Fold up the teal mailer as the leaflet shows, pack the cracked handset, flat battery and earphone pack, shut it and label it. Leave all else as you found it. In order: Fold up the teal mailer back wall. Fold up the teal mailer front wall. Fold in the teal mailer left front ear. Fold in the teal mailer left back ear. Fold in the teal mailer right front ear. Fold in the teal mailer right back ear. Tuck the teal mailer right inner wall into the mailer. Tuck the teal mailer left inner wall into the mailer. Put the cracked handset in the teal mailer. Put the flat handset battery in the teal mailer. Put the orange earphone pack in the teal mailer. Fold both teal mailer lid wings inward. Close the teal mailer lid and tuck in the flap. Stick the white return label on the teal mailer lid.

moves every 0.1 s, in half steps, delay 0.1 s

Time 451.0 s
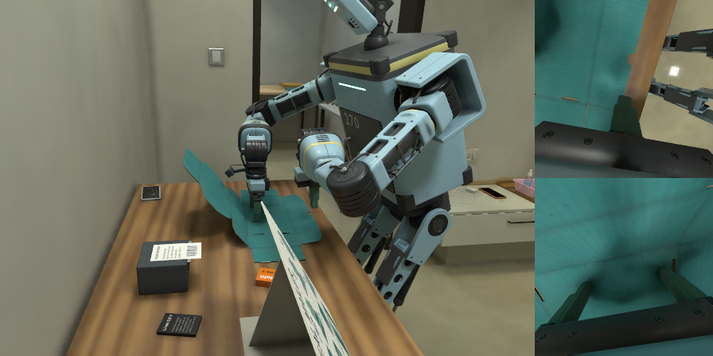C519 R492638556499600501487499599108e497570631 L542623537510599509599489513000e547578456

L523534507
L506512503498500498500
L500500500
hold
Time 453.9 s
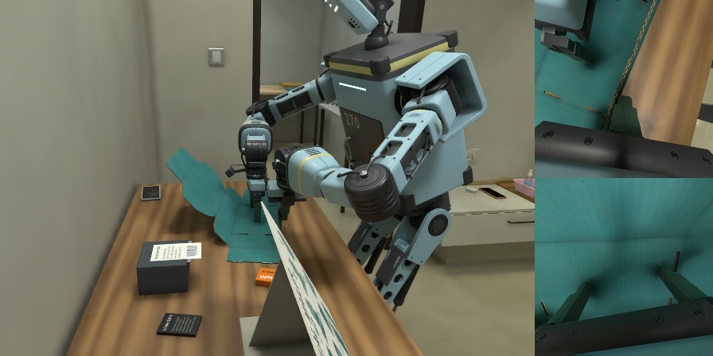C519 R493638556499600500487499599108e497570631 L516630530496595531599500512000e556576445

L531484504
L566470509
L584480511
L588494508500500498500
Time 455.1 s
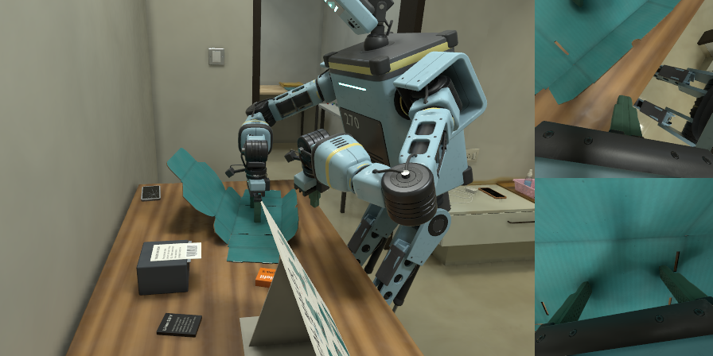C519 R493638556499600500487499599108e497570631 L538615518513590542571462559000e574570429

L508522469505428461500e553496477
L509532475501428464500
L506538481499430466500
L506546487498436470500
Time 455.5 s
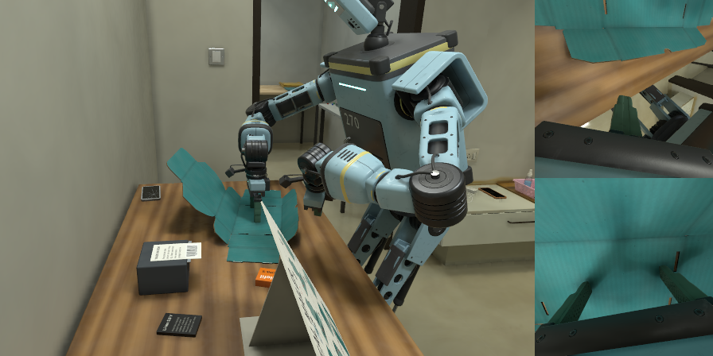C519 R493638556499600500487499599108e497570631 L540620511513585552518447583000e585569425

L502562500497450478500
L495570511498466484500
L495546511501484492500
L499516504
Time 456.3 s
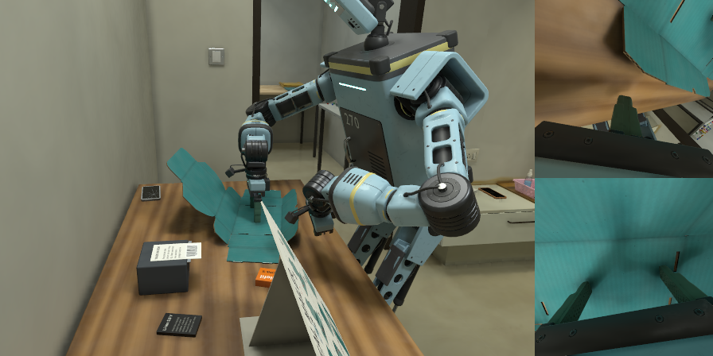C519 R493638556499600500486499599108e497570631 L540633512508583555481447583000e589574427

R537510505500474500500 L530486516
R535508505500474500500 L529488518498506502500
R523502505500484498500 L518496528493536509500
R506494503500496498500 L508502541488568518500e426522534
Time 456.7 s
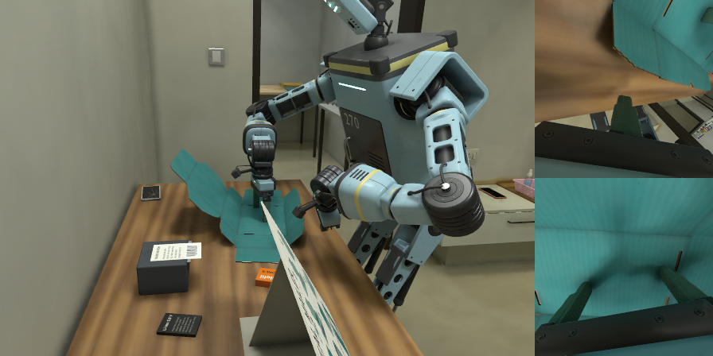C519 R498638556499600500471499596108e497570631 L545631515509584554483448584000e590574426

R488492502500510498500 L502504546487582522500e405522547
R474494499500520500500e496492499 L504504546485586524500
R472500500500524500500e498494498 L506506546485586524500
R473500497500522500500 L504506544485586524500
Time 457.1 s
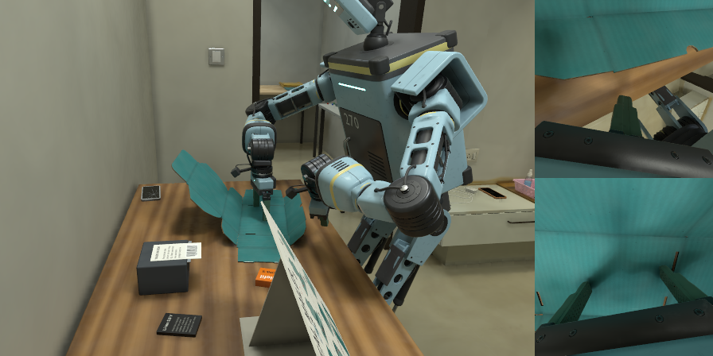C519 R496637557499600500478499598108e497569631 L547632526522592534547460579000e567580439

R484508500 L504508544485586522500
R494516501500504500500 L504506546485584522500
R500516500 L500508542487578522500
R500518500 L497512535490566517500
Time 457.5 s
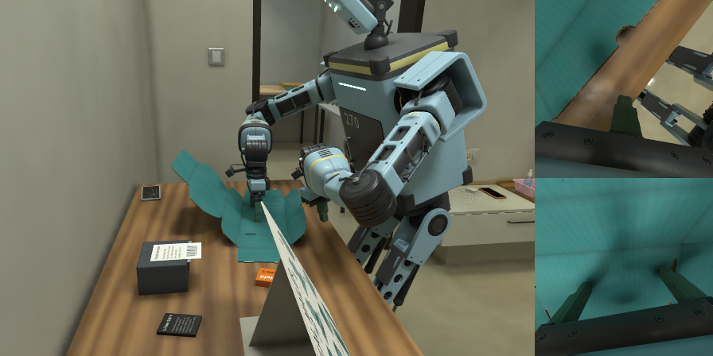C519 R493638556499600501486499599108e497570631 L548633535519598509591479537000e550580456

L496508519493540509500
hold
hold
hold
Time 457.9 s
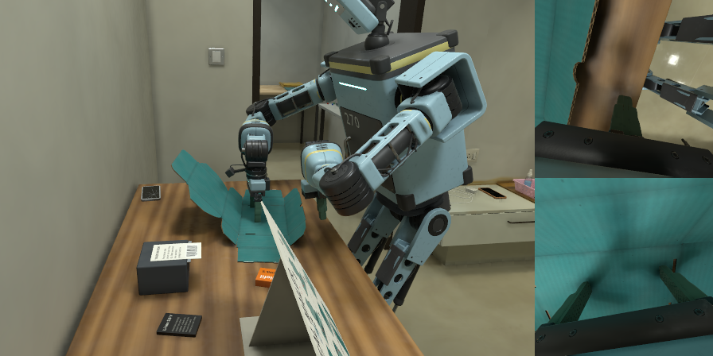C519 R493638556499600501486499599108e497570631 L548634539514599501598486513000e546580461

L498500500
hold
hold
L496500499
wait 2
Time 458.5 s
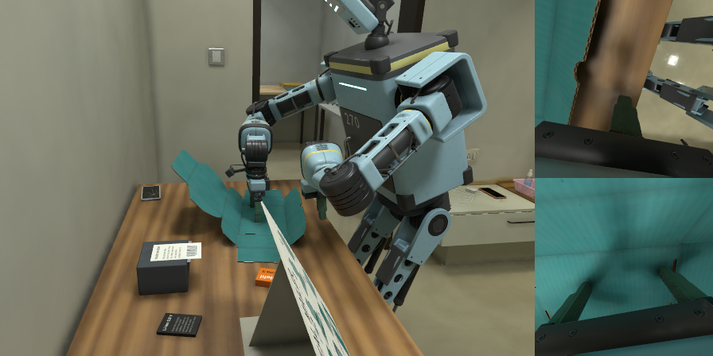C519 R493638556499600501486499599108e497570631 L548634539514599501598486514000e546580461

hold
L480504487500508500500
L460506473500516500500
L451508468500520500500
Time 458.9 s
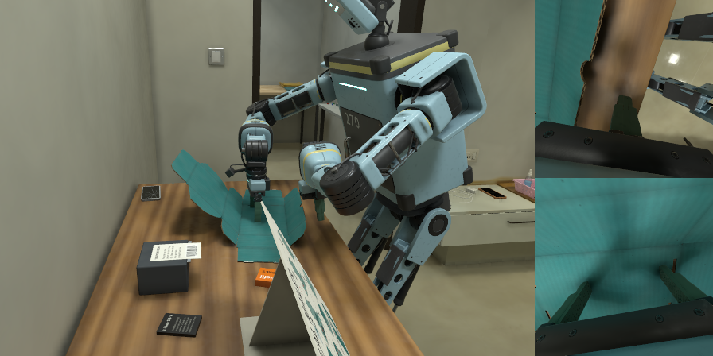C519 R493638556499600501486499599108e497570631 L544635536514599500599486508000e546578459

L454504472502518500500
L461486483502510502500
L465466493504504503500e487470490
L459456497511500509500
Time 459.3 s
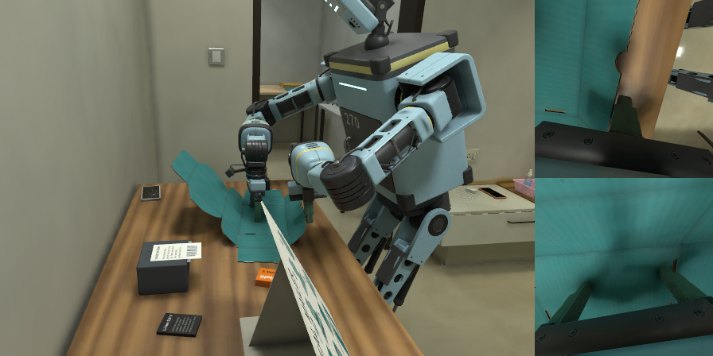C519 R493638556499600501486499599108e497570631 L535632532513599501599487499000e544573456

L451456496518498512500
L444468489524498513500
L439482482528498514500
R502520500 L437500478530498512500
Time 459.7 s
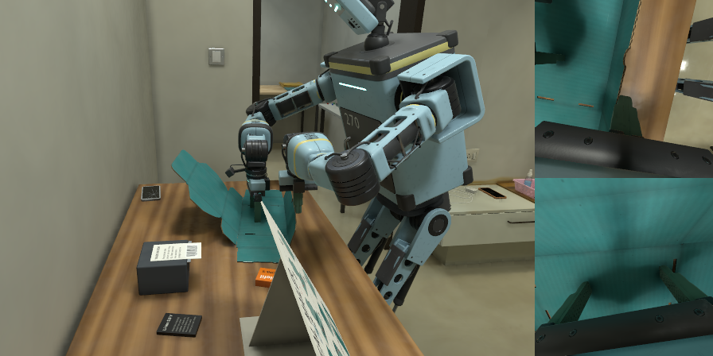C519 R493638556499600500486499599108e497570631 L524625530503598518600497499000e548569447

L437514478527498506500
L438528486
L445538493504500501500
L465528497
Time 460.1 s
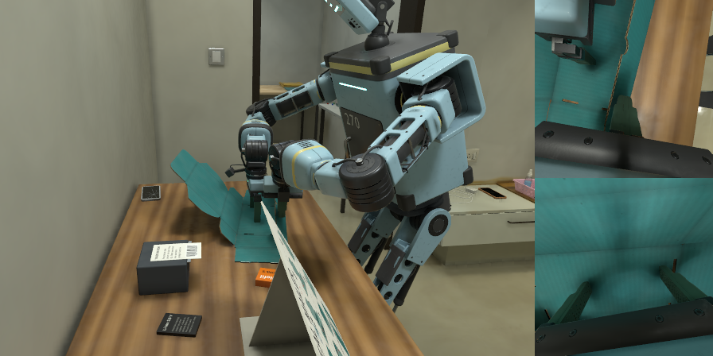C519 R493638556499600500487499599108e497570631 L512629528500595531600500499000e551571445

hold
L492508497
hold
hold
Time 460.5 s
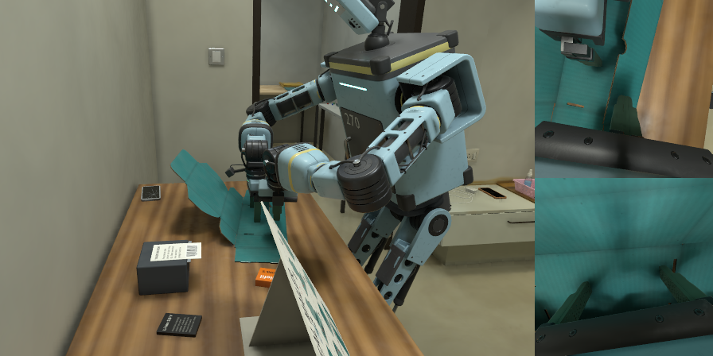C519 R493638556499600500487499599108e497570631 L511630528501595531600500499000e551571446

hold
L530486496
L564472497
L587486499
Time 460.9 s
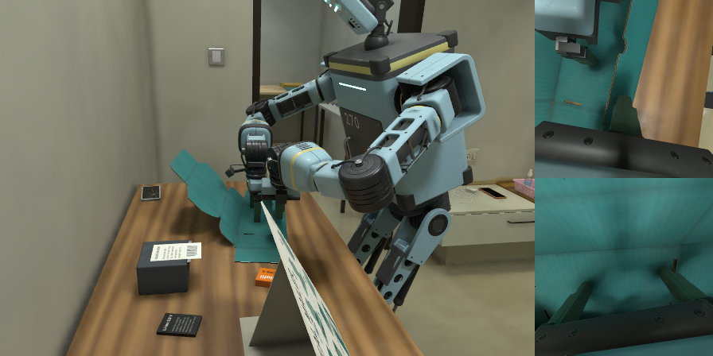C519 R493638556499600500487499599108e497570631 L517626528500595531600501499000e554570443

L589498498500498498500
L563474488501492494500e524486471
L529442474502482486500
L509444460503466473500
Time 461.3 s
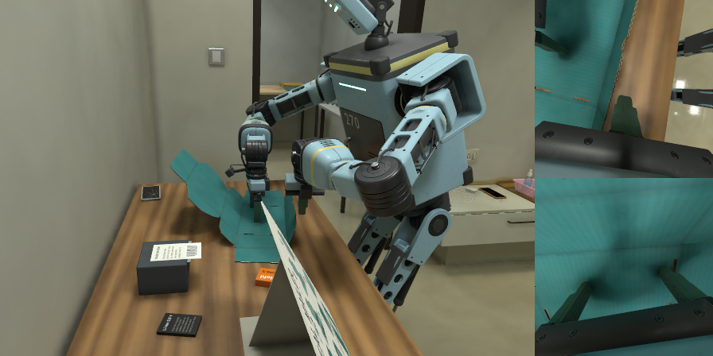C519 R493638556499600500487499599108e497570631 L530620525502595531600496506000e559568436

L502464455503452463500
L500482452504442455500
L499490450506436453500
L500500454504432455500
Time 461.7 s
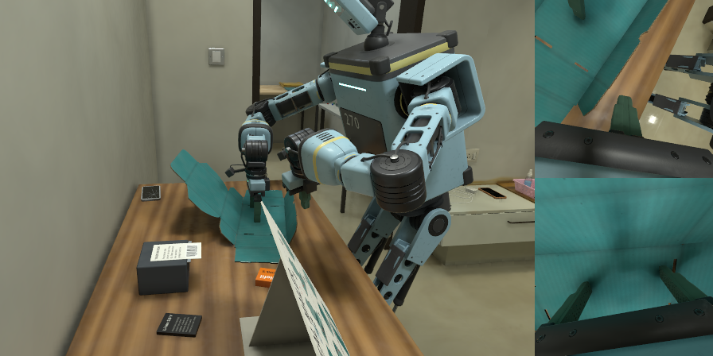C519 R493638556499600500487499599108e497570631 L531615516515592537587470539000e564565432

L501510460502428457500
L502524467499426460500
L504532473497428464500e538498483
L505540479496430468500
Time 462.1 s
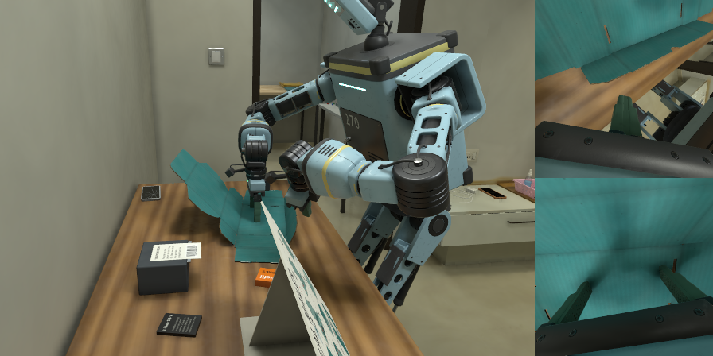C519 R493638556499600500487499599108e497570631 L531619507519585548535448578000e575564426

L504546485494436471500
L500562498495450476500
L495570511498466484500
L495548511499484492500
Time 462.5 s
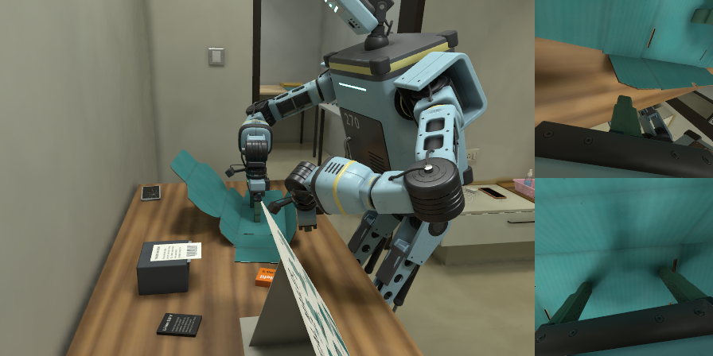C519 R493638556499600500487499599108e497570631 L532631507515584552493448585000e579569426

L497516504
hold
hold
L469488494
L438478492502502500500
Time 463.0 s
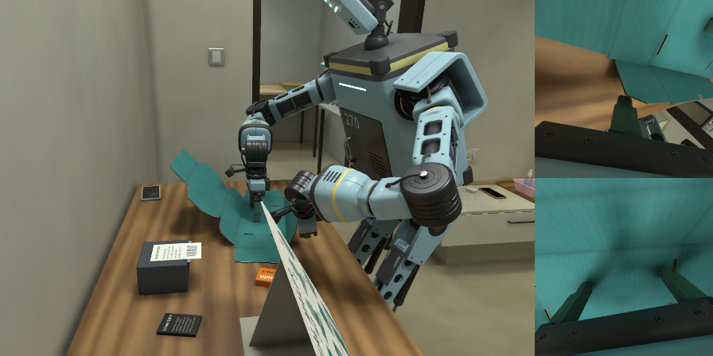C519 R493638556499600500487499599108e497570631 L531633507515584552491448585000e577570427

L427474500502504500500
L431474511
L440476532e443496530
L450480551
